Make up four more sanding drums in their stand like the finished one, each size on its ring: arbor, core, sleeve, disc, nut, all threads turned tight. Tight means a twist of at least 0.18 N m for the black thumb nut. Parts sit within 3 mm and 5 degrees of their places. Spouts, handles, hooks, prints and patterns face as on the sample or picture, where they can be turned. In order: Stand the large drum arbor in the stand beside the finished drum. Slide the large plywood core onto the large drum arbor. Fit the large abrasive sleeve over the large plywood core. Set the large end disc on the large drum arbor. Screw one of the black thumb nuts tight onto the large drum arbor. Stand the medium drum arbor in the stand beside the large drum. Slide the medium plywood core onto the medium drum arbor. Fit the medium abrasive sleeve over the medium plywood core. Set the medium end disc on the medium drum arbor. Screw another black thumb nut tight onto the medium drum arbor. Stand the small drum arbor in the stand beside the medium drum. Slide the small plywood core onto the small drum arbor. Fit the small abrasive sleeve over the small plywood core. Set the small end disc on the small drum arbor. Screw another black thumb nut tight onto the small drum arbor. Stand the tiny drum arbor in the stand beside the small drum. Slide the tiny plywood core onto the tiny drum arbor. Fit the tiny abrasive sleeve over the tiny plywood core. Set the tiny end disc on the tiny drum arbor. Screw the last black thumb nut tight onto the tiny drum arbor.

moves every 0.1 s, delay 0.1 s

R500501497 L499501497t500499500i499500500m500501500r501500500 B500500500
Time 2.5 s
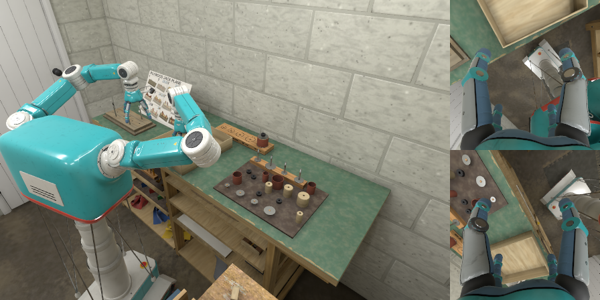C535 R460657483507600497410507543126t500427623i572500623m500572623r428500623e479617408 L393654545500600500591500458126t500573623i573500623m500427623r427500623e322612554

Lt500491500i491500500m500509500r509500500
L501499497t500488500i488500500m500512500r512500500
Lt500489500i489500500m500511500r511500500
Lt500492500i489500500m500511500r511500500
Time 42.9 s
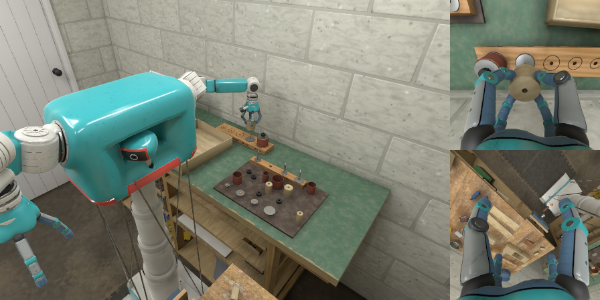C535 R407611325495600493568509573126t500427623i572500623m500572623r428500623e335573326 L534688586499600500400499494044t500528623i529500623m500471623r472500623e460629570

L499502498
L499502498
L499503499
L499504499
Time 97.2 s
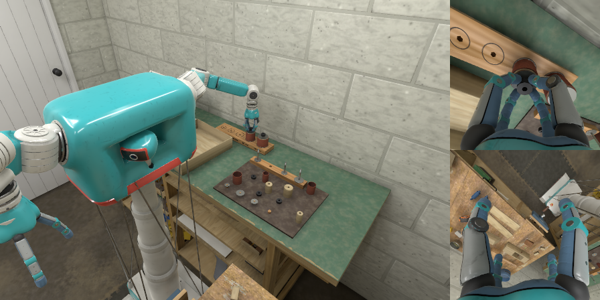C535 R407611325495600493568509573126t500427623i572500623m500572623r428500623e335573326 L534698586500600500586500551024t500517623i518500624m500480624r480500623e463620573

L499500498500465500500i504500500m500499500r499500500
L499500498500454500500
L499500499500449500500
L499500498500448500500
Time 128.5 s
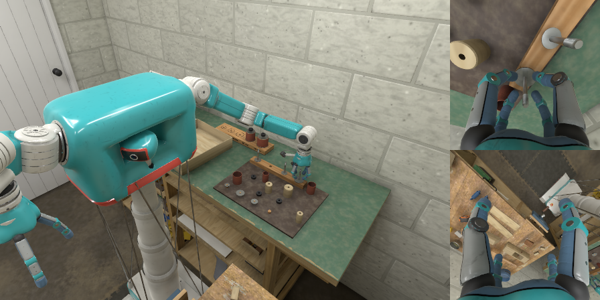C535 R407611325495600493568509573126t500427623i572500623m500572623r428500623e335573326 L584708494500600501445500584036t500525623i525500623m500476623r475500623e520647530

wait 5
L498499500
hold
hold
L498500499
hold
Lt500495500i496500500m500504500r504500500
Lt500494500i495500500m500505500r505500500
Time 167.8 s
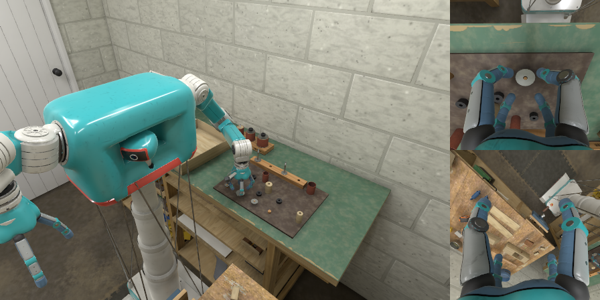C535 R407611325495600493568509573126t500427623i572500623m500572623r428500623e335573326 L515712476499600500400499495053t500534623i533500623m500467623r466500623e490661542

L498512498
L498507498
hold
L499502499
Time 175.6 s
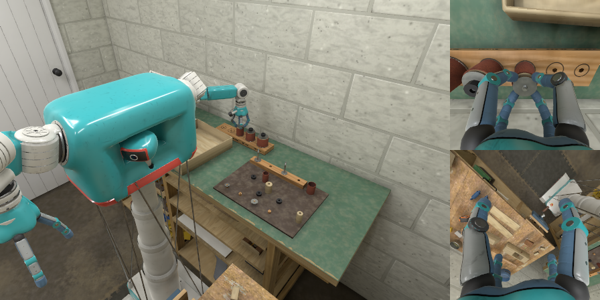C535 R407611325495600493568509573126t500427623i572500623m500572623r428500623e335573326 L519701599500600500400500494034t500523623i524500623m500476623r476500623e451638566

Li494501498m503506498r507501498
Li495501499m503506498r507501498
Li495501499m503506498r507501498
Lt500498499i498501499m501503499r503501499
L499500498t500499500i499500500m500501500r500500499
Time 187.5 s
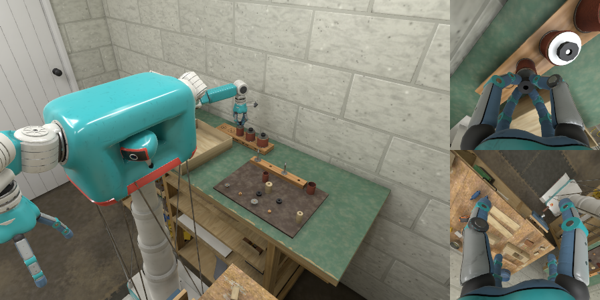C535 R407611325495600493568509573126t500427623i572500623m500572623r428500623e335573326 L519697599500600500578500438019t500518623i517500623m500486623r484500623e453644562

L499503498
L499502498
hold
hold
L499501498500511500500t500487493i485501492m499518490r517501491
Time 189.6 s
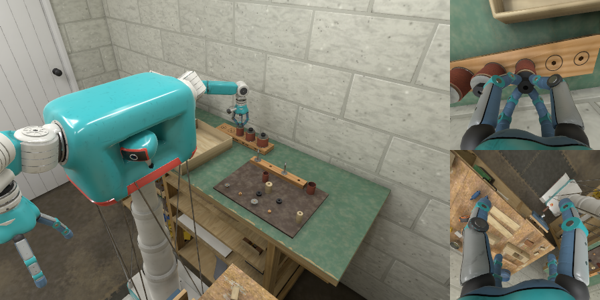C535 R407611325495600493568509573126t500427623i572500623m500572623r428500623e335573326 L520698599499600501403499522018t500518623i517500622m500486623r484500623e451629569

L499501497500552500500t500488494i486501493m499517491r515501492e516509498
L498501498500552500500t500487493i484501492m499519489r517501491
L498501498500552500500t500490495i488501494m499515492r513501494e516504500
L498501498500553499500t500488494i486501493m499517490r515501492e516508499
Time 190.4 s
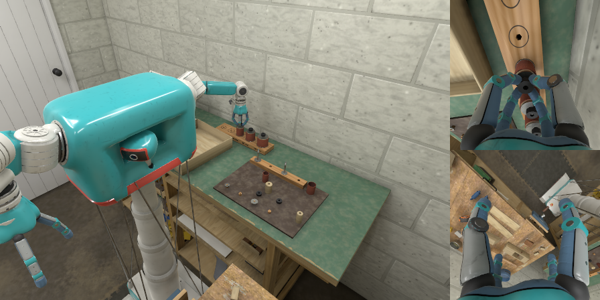C535 R407611325495600493568509573126t500427623i572500623m500572623r428500623e335573326 L519698599500600501522499598019t500518623i517500622m500486623r484500623e450630569

L498501498500549500500i483501491m499520488r519501490
L498500498500530500500i483501491m499520488r519501490
L499500498500511500500t500488494i485501493m499518490r516501492
Lt500490495i488501494m499515492r513501493
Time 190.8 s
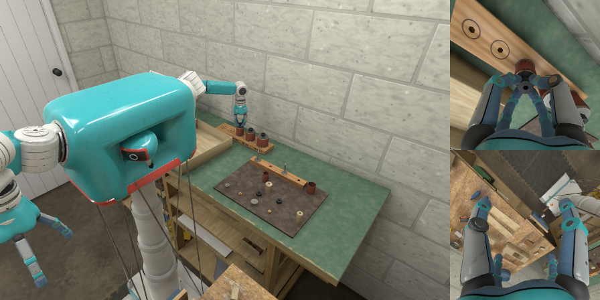C535 R407611325495600493568509573126t500427623i572500623m500572623r428500623e335573326 L519698599500600500577500564018t500518623i516500622m500486623r484500623e450628570

Li488501494m499515492r513501493
Lt500492497i491501496m499511495r510501496
L499501498500497500500t500497499i497500499m500504499r504500499
L499501499500494500500t500501500i501500500m500499500r499500500
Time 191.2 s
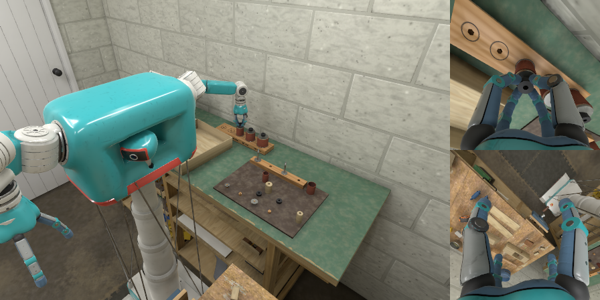C535 R407611325495600493568509573126t500427623i572500623m500572623r428500623e335573326 L519698599500600500577500563019t500518623i517500623m500485623r484500623e450628570

Lt500502500i502500500m500498500r498500500
L500501499500497500500t500503500i503500500m500497500r497500500
L500501499500490500500t500503500i503500500r497500500
L499500499500480500500t500501500m500498500
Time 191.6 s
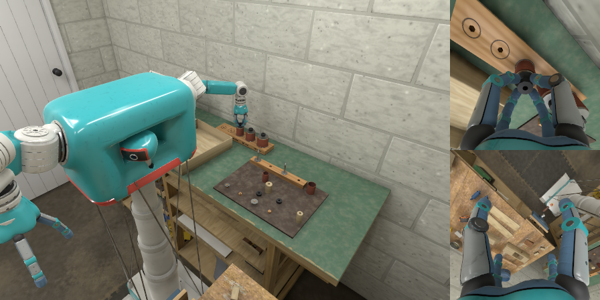C535 R407611325495600493568509573126t500427623i572500623m500572623r428500623e335573326 L519698599500600500572500569025t500521623i519500623m500482624r481500624e451628570

L498500498500466500500i501500500m500499499
L499500498500454500500
L499500498500449500500
L498501498500447500500m500498500r498500500
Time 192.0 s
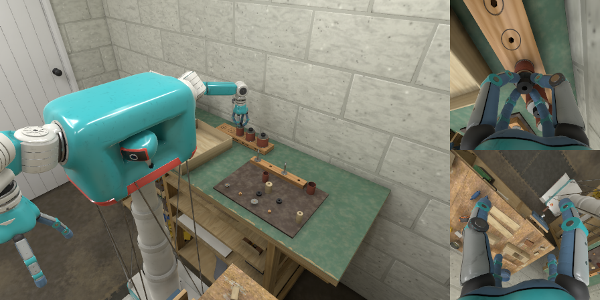C535 R407611325495600493568509573126t500427623i572500623m500572623r428500623e335573326 L519698599500600500524500597027t500521623i521500623m500481623r480500624e451631569

L499501498500448500500i501500500m500497500e518519494
L499500498500448500500
L499500498499448500500t500501500
L499500498499448500500
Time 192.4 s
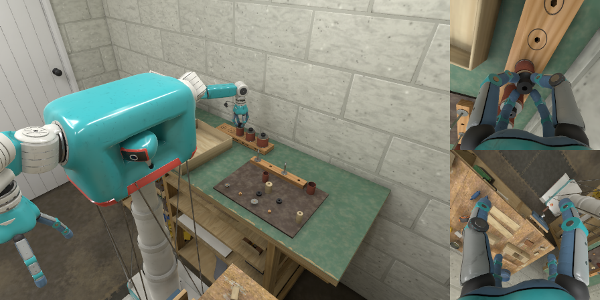C535 R407611325495600493568509573126t500427623i572500623m500572623r428500623e335573326 L519698599500600501448500585030t500521623i522500623m500478623r478500624e451637566

L499500498500448500500
L499500498500448500500
L499500498500448500500e523517492
L499500499500448500500
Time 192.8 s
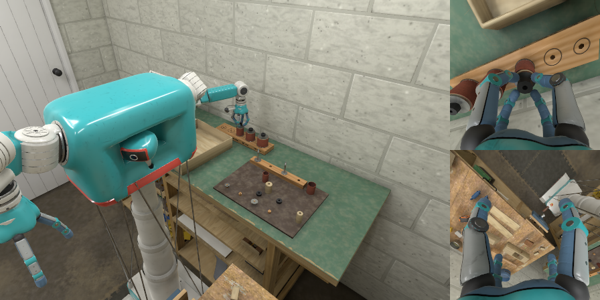C535 R407611325495600493568509573126t500427623i572500623m500572623r428500623e335573326 L519698599500600500403500523031t500522623i522500623m500478623r478500624e452642563

L499500498500449500500
L498501498499448500500
L499500498500448499500
L499500499500448500500
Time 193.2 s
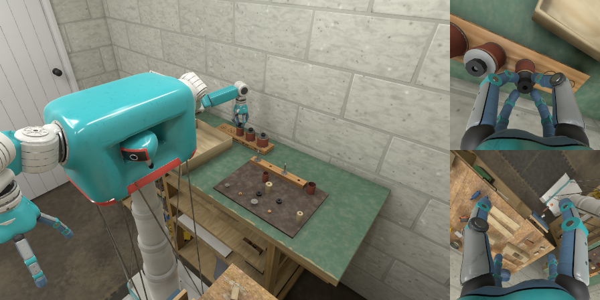C535 R407611325495600493568509573126t500427623i572500623m500572623r428500623e335573326 L519698599499600500415499447031t500522623i522500623m500478623r478500624e455650558

L499500499499449500500
L500500498499448500500
L500500498500448500500
L499500498500448500500
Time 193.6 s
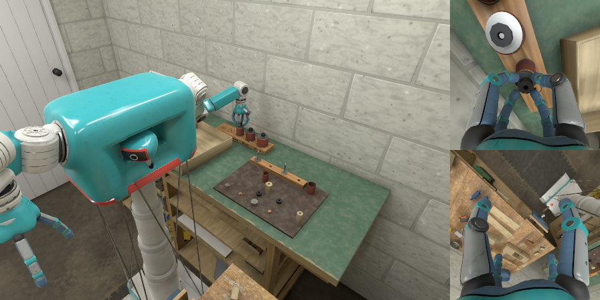C535 R407611325495600493568509573126t500427623i572500623m500572623r428500623e335573326 L519698599499600499477499403031t500522623i522500623m500478623r478500624e460656554

L499500498500448499500e529509490
L499499499500449499500
L499499499500449500500
L499500498500448500500
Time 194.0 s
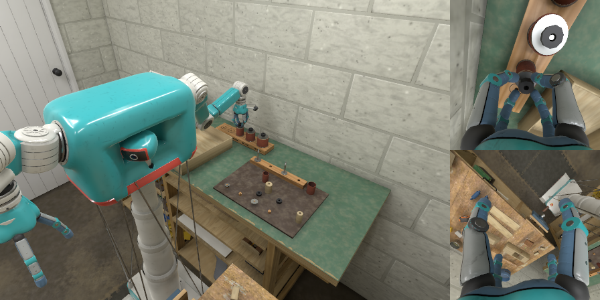C535 R407611325495600493568509573126t500427623i572500623m500572623r428500623e335573326 L519698599500600499553499415031t500522623i522500623m500478623r478500624e467662547

L499500498500448500500
L499500499500448500500
L499499499499448500500
L499499499500452499500
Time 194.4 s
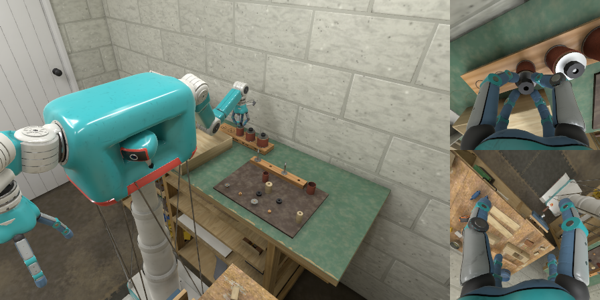C535 R407611325495600493568509573126t500427623i572500623m500572623r428500623e335573326 L519698599500600500598500478031t500522623i522500623m500478623r478500624e475666541

L499500499500471500500
L499500498500490500500
hold
hold
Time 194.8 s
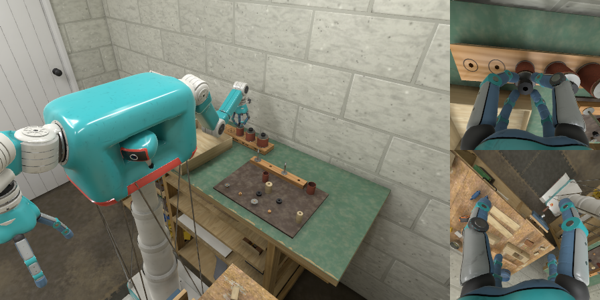C535 R407611325495600493568509573126t500427623i572500623m500572623r428500623e335573326 L519698599500600500599500515031t500522623i522500623m500478623r478500624e481667538

hold
hold
L499500499
L499499500
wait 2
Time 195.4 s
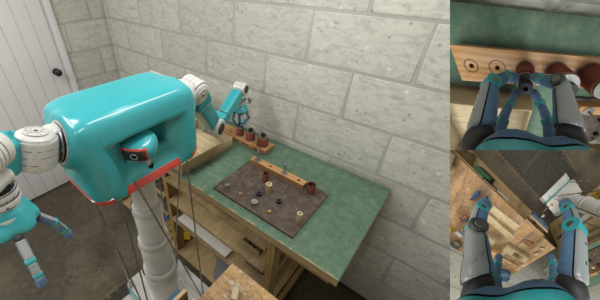C535 R407611325495600493568509573126t500427623i572500623m500572623r428500623e335573326 L519698599500600500599500514031t500522623i522500623m500478623r478500624e481667538

hold
L499501498t500495500i495500500m500505500r506500499
hold
Lt500495500m500505500r501500500
Lt500495500i495500500m500501500
Lt500495500i495500500
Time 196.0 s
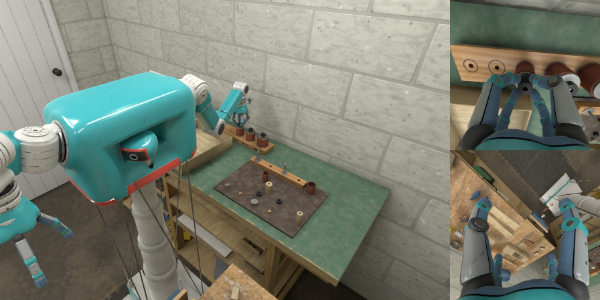C535 R407611325495600493568509573126t500427623i572500623m500572623r428500623e335573326 L519698599500600500599500514024t500518623i518500623m500481624r479500624e481667538

Lt500500499i495500500
L498500499500502500500t500501499i497500500
L498500499500505500500t500495498i495500497m500508497r508500497
L499501498500514500500t500490496i490500494m500514494r514500494
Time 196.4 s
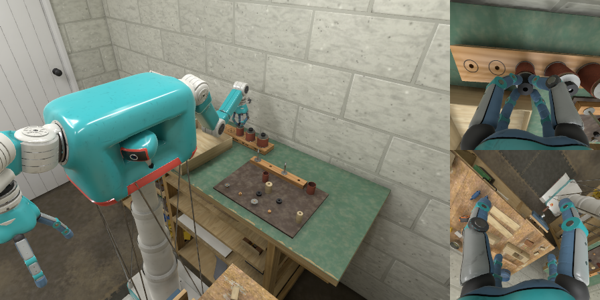C535 R407611325495600493568509573126t500427623i572500623m500572623r428500623e335573326 L519698599500600500599500513023t500517623i515500624m500480624r478500624e481667538

L499501498500525500500t500487495i485500492m500517492r518500492
L498500498501537500500t500492497i490500495m500512495r512500495
L498500498501547500500
L498500499500551500500t500491495i490500494m500513494r513500494
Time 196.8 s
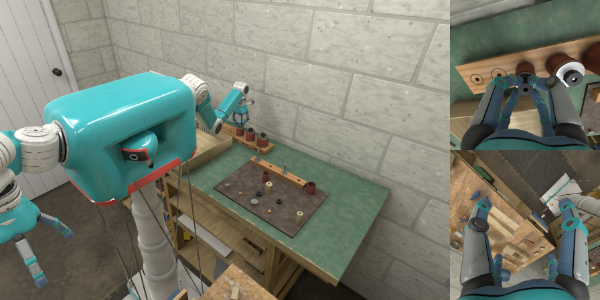C535 R407611325495600493568509573126t500427623i572500623m500572623r428500623e335573326 L519698599500600500597500477019t500515623i513500623m500482623r480500623e477666540

L498500499500551500500t500489495i488500494m500514494r515500494
L497500499501551500500t500488494i487500493m500515492r516500492
L497500499501552500500
L497500500500552500500
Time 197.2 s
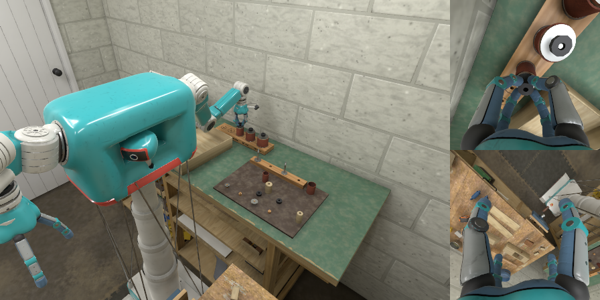C535 R407611325495600493568509573126t500427623i572500623m500572623r428500623e335573326 L520698599500600500553500415019t500515623i513500622m500483623r480500623e469663546

L497500500500552500500m500515493r515500493
L497500500501551500500
L498501501501552500500
L498501501501552500500
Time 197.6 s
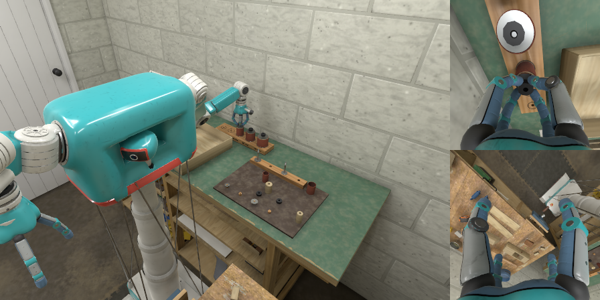C535 R407611325495600493568509573126t500427623i572500623m500572623r428500623e335573326 L519698598500600499478499402019t500515623i513500622m500483623r480500623e462658552

L498501501501552500500
L498501501501552500500
L499501501501551499500
L499501501501551499500
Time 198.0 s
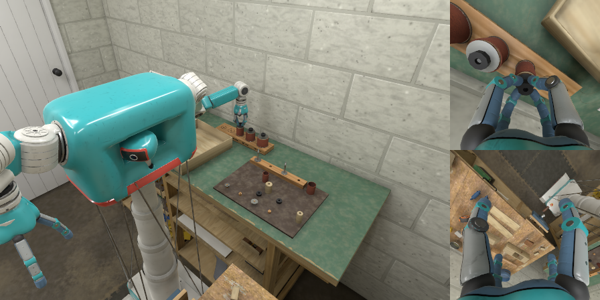C535 R407611325495600493568509573126t500427623i572500623m500572623r428500623e335573326 L519698598499600500415499447019t500515623i513500622m500483623r480500623e456651558

L500501501501552500500
L500501501501553500500
L500501501500552499500
L501501500500552499500
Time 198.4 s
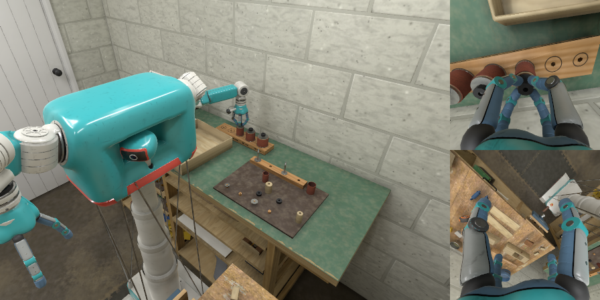C535 R407611325495600493568509573126t500427623i572500623m500572623r428500623e335573326 L519698599499600500401499513019t500515623i513500622m500483623r480500623e453644562

L501501500501552499500
L501501499501552499500
L501501499501552499500
L501501499501552499500t500488493i488500494m501515492
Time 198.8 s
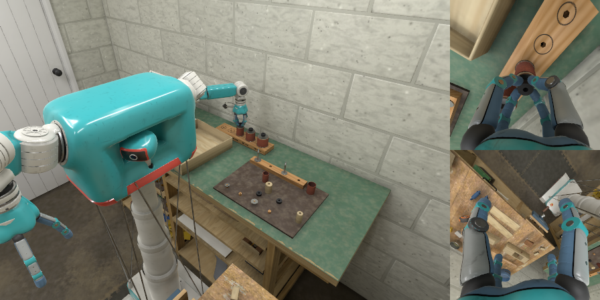C535 R407611325495600493568509573126t500427623i572500623m500572623r428500623e335573326 L519698599500600500447500585019t500515623i513500622m500483623r480500623e451637566

L501501498500552500500e518495505
L501501498500552500500m501515492
L500501498500551499500t500488494m501515493r515500494
L500501497500552499500m501515493
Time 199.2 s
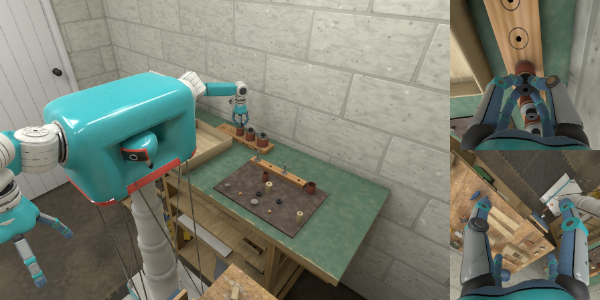C535 R407611325495600493568509573126t500427623i572500623m500572623r428500623e335573326 L519698599500600500522500597019t500515623i513500622m500482623r480500623e451632568

L500501497500549500500m501515492
L500501497500530500500m501515493r515500493
L499501497m502515493
Lm502515493
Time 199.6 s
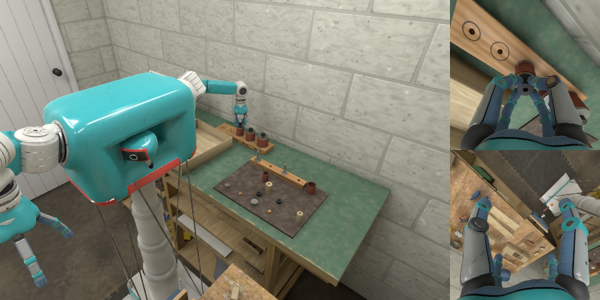C535 R407611325495600493568509573126t500427623i572500623m500572623r428500623e335573326 L519698599500600500575500566019t500515623i513500622m500482623r480500623e451627570

L499501497500500500500m502515493
Lt500490496i491500496m501512495r511500495
L499501497500497500500t500497499i497500499m500504499r504500499
L499501497500494500500t500501500i501500500m500499500r499500500
Lt500502500i502500500m500498500r498500500
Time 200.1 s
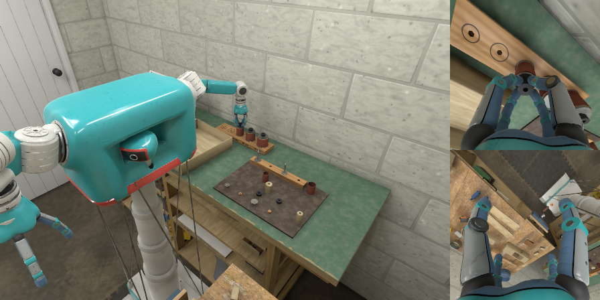C535 R407611325495600493568509573126t500427623i572500623m500572623r428500623e335573326 L519698599500600500577500564020t500515623i514500623m500482623r480500623e451627570

L499502497500497500500t500503500i503500500m500497500r497500500
L499501498500490500500t500503500i503500500m500496500r496500500
L499500498500479500500i503500500r498500500
L499500498500465500500m500499500r501500500
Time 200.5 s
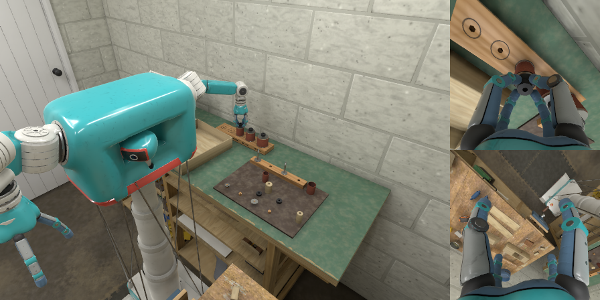C535 R407611325495600493568509573126t500427623i572500623m500572623r428500623e335573326 L519698599500600500570500571026t500519623i517500623m500479623r477500624e451628570

L499500498500454500500i501500499
L499500498500449500500
L499500498500448499500t500501500i502500500e517519494
L498501498500448500500t500502500
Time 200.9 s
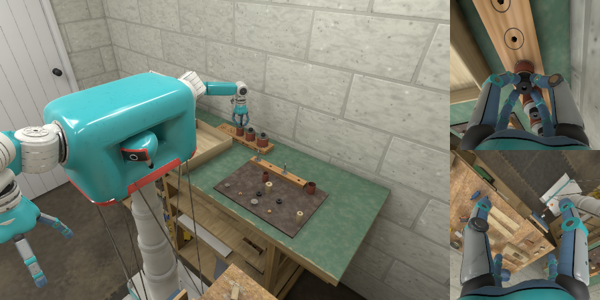C535 R407611325495600493568509573126t500427623i572500623m500572623r428500623e335573326 L519698599500600501515499599029t500520623i519500622m500478623r478500624e451631569

L499501498499447500500
L499500498499448500500
L499500498500449500500i501500501
L499500499500448500500
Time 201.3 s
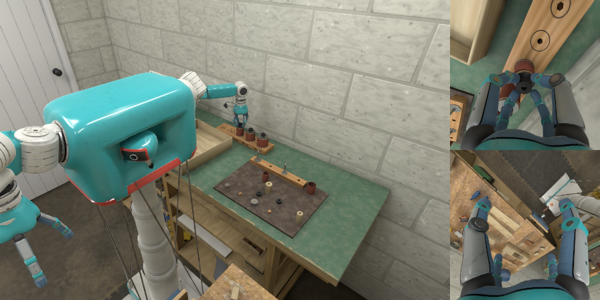C535 R407611325495600493568509573126t500427623i572500623m500572623r428500623e335573326 L519698599500600500440500580030t500522623i521500623m500478623r478500624e451637566

L499500498500447500500i501500500e522518492
L499500498500448500500
L499501498499448500500
L499500499500448500500
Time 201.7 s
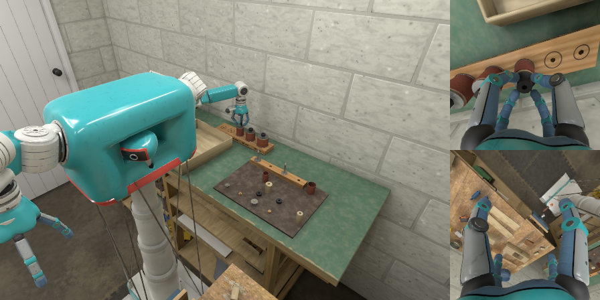C535 R407611325495600493568509573126t500427623i572500623m500572623r428500623e335573326 L519698599499600500401499514031t500522623i522500623m500478623r478500624e453644562

L499500498500448500500
L499500498500449499500
L499500498500449499500
L499500498499448500500
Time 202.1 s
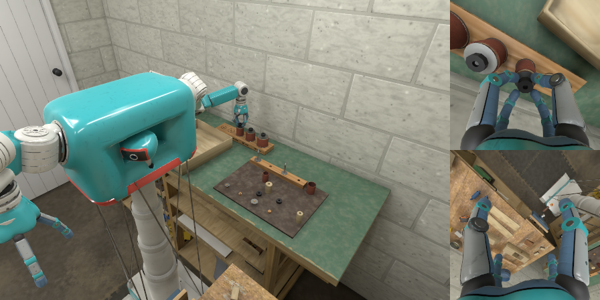C535 R407611325495600493568509573126t500427623i572500623m500572623r428500623e335573326 L519698599500600500420500439031t500522623i522500623m500478623r478500624e456651558

L499499499499448500500
L499500499500448500500
L499500498500448500500
L499500498500448500500e530510490
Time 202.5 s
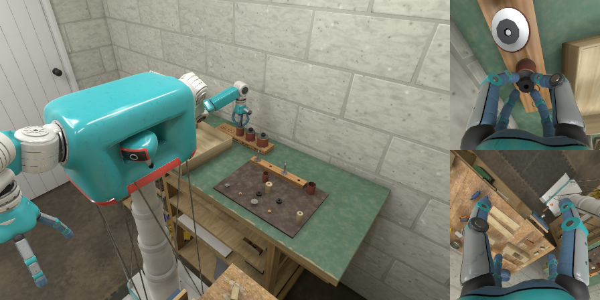C535 R407611325495600493568509573126t500427623i572500623m500572623r428500623e335573326 L519698599500600499477499403031t500522623i522500623m500478623r478500624e461657553

L499500499500449500500
L500500498500448499500
L499499498500448499500
L499499499499449500500
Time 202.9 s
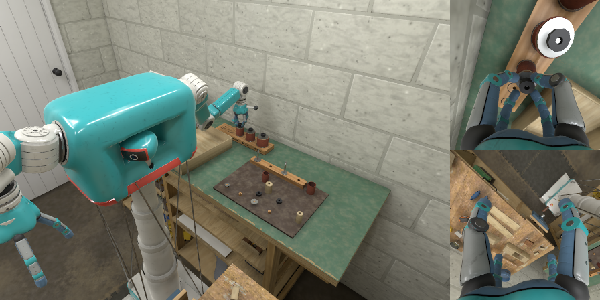C535 R407611325495600493568509573126t500427623i572500623m500572623r428500623e335573326 L519699599500600500562500421031t500522623i522500623m500478623r478500624e468663546

L499500499499448500500
L499500499500448500500
L499500499500452500500
L499499498500470500500
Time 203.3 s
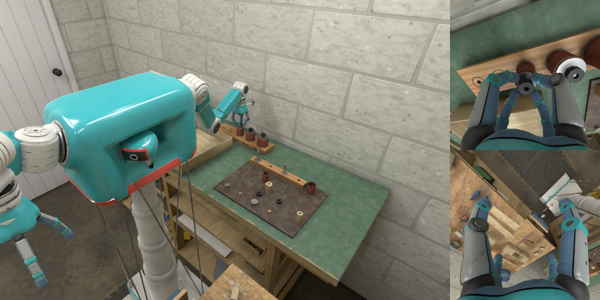C535 R407611325495600493568509573126t500427623i572500623m500572623r428500623e335573326 L519699599500600499599500488031t500522623i522500623m500478623r478500624e477666540

hold
L498500499501499500500
L499500499
L499500499t500495500i496500501m500505500r505500500
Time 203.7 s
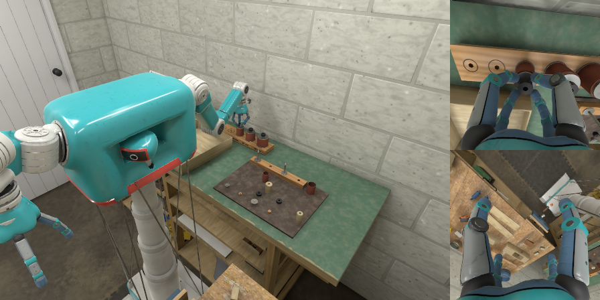C535 R407611325495600493568509573126t500427623i572500623m500572623r428500623e335573326 L519699599500600500599500515031t500522623i522500623m500478623r478500624e481667538

Li496500501m500506500r506500500
L499501499t500495500i495500500m500506500r506500500
Lt500495500i493500499m500501499r501500499
Li493500499
